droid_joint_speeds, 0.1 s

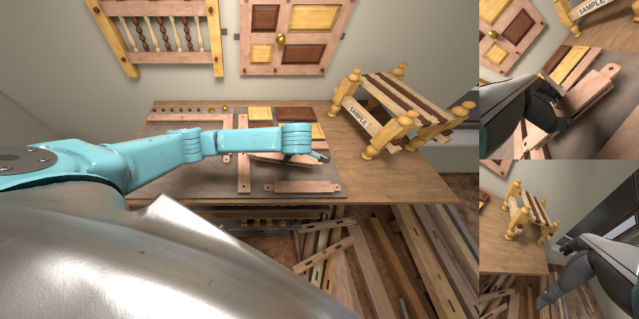R joints 73 90 -63 121 61 -57 45, 471 -423 286, 21 -2 -98, 97 -10 21, 96, tips 15 -12 123, 21 106 124, 4 106 125. L joints 53 16 -66 102 14 -103 80, 489 63 101, 0 0 -100, -95 -31 0, 39, tips 16 -21 124, 20 -74 125, 4 -75 125. Torso joints 383. Base. Head 30 55. Camera 107 35 568, 50 28 -82, 49 -87 0

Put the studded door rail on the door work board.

[-0.01, 0.00, -0.01, 0.00, -0.02, 0.01, 0.01, 0.00, 0.000, 0.000, 0.000, 0.000, 0.000, 0.000, 0.000, 0.000, 0.000, -0.18, 1.21, 0.18, 0.67, 0.50, 0.96, -0.72, 0.75, 0.000, 0.000, 0.000, 0.000, 0.000, 0.000, 0.000, 0.000, 0.000, 0.006, 0.000, 0.000, 0.00, 0.00, 0.00]
